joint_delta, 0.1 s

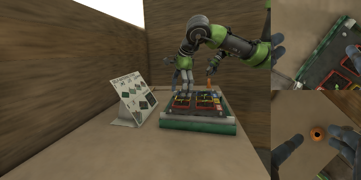R joints 60 4 100 46 -94 70, 401 -584 131, 32 -28 -91, -67 -74 0, 38, tips 0 -28 145, 12 27 147, -12 27 147. L joints 22 13 104 39 -98 107, 561 348 202, 15 9 -98, 52 -86 0, 97, tips 0 58 146, 12 -57 146, -12 -57 147. Torso joints 736. Base. Camera 484 957 356, 40 -89 -22, -92 -39 -9

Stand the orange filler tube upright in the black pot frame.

R500500496500503497499t500500500i500500500m500500500 Lt500500500i500500501m500499500 B500500500
